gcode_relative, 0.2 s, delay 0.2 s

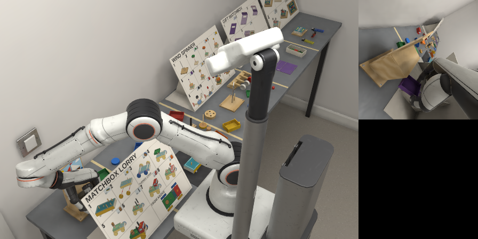R 465 285 119, -46 -2 -89, 8 -100 -2, 27, tips 21 33 176, 21 99 178, 9 64 90, -14 60 80, -31 59 73. Base. Camera -308 801 1279, 44 -61 -66, -82 -57 -2

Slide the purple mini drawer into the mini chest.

G91 G1 X4.7 Y-4.9 Z-2.8 A0.3 B-4.6 C-0.5 S12.3
